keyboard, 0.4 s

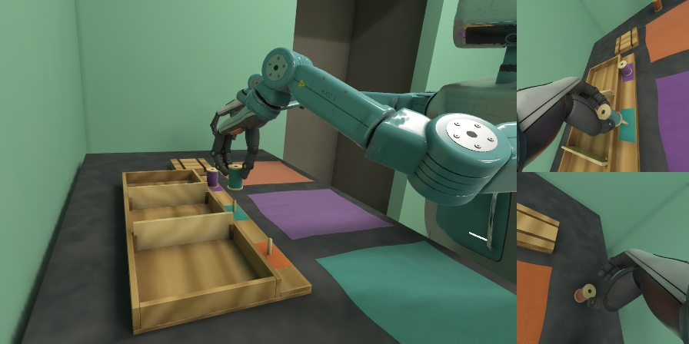R -107 203 1165, 0 100 0, -98 0 18, 46, tips 15 17 125, 24 77 126, 7 77 125. L -33 179 626, 0 100 0, 86 0 -51, 24, tips 15 -28 124, 24 -67 125, 6 -67 125. Base. Camera 1087, 2 28 96, 100 -7 0

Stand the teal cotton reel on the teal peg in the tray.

R> f37 L> f24 x15
